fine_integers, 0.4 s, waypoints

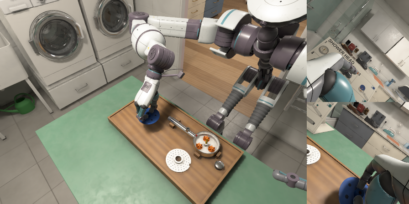R 692 -197 94, 5 0 -100, 99 12 5, 7, tips 24 37 133, 27 74 136, 9 55 79. L 759 310 276, 49 -85 -19, -87 -49 -7, 119, tips 21 13 152, 30 -130 154, 6 -130 154. Camera 1011 208 701, -46 -52 -71, -72 70 -5
69205,-19682,9389,20538,23228,547,659,2407,3733,13288,2668,7368,13555,868,5497,7885,75859,30969,27561,17415,-10871,14948,11900,2136,1349,15194,2993,-12956,15361,576,-13007,15449

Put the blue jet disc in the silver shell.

64181,-3946,9383,14689,27449,730,0,2434,4249,13126,2773,6855,13268,867,5499,7874,75863,30955,27607,17410,-10879,14961,11900,2132,1348,15194,2993,-12955,15362,577,-13005,15450
